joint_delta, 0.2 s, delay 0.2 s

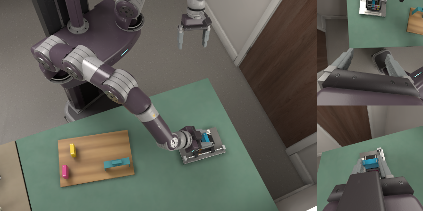R joints -10 62 9 67 -91 -40 55, 650 60 113, 39 72 -57, 88 -47 0, 45. L joints 30 0 -1 135 37 42 89, 358 256 281, 35 -26 -90, -58 -82 1, 94. Torso joints 752. Base. Camera 690 -420 1234, -22 36 -91, 71 69 10

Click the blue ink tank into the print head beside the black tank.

R499529507480519501476490 B500500500
